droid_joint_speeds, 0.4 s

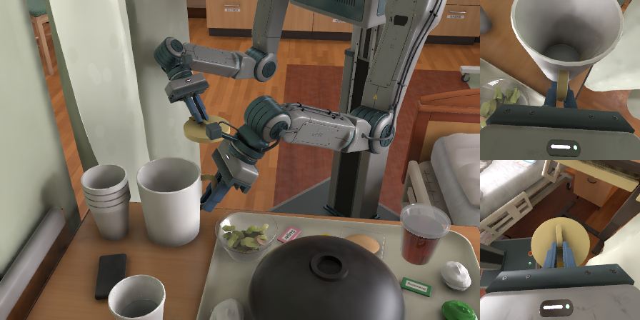R joints 8 3 106 52 -104 108, 487 -108 845, 1 73 -69, 100 -1 1, 11. L joints 27 8 90 19 -82 162, 718 255 890, 56 -20 -81, -34 -94 0, 12. Torso joints 767. Camera 1139 899 1506, -51 -65 -56, -79 62 -1

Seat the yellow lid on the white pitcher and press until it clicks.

[0.00, 0.00, 0.00, 0.00, 0.00, 0.00, 1.00, -0.01, 0.01, 0.03, 0.01, -0.02, 0.01, 0.64, 0.000]
